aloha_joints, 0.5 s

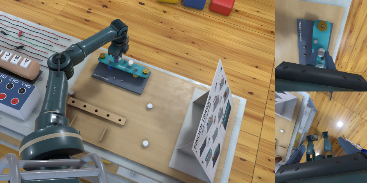R joints 118 37 -88 118 -61 96 -98, 335 -109 327, 0 0 -100, 0 -100 0, 110. L joints 55 76 -56 53 -97 85 -71, 392 675 97, 0 2 -100, 72 69 1, 24. Torso joints 357. Base. Camera 150 -115 1217, 21 45 -87, 95 -31 7
[0.966, 1.333, -0.977, 0.930, -1.696, 1.485, -1.243, 0.22, 2.060, 0.653, -1.538, 2.054, -1.069, 1.675, -1.705, 1.00, 0.357, 0.000, 0.000, 0.000]

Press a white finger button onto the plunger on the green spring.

[0.967, 1.330, -0.977, 0.924, -1.698, 1.488, -1.246, 0.32, 2.061, 0.652, -1.538, 2.054, -1.069, 1.675, -1.705, 1.00, 0.357, 0.000, 0.000, 0.000]
